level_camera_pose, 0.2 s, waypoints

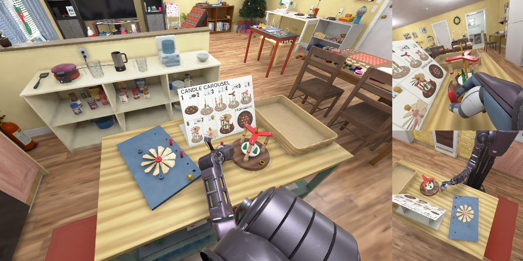R 120 573 485, -12 60 79, 99 1 15, 3, tips 12 28 104, 13 49 105, 5 38 53, -8 35 47, -18 35 43. Base. Head -43 44. Camera 690, 0 70 72, 100 0 0
R530643371488560579599501515003t500500500i500500500m500500500r500500500l500500500 B500500500 E500500

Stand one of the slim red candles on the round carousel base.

R545646379499561580600500502000t502513496i502487495r500499501l501499501
